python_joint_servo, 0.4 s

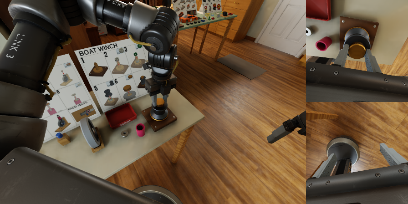R joints 127 52 -107 134 -84 25 170, 392 -325 939, 0 0 -100, 0 -100 0, 110. L joints 119 14 -112 110 -67 21 50, 475 107 896, 0 0 -100, 70 -71 0, 41. Torso joints 593. Base. Head 18 48. Camera 126 24 1287, 64 21 -74, 31 -95 0
right.servo_j([2.224, 0.902, -1.870, 2.332, -1.461, 0.440, 2.965])
right.gripper.move(0.110)
left.servo_j([2.077, 0.252, -1.951, 1.928, -1.175, 0.372, 0.867])
left.gripper.move(0.041)
torso.move(0.593)
base.move(0.000, 0.000, 0.000)
head.move(0.314, 0.838)

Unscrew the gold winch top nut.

right.servo_j([2.225, 0.903, -1.869, 2.332, -1.462, 0.442, 2.964])
left.servo_j([2.059, 0.261, -1.914, 1.927, -1.212, 0.367, 1.406])
left.gripper.move(0.031)
base.move(0.000, 0.000, -0.001)
head.move(0.312, 0.838)
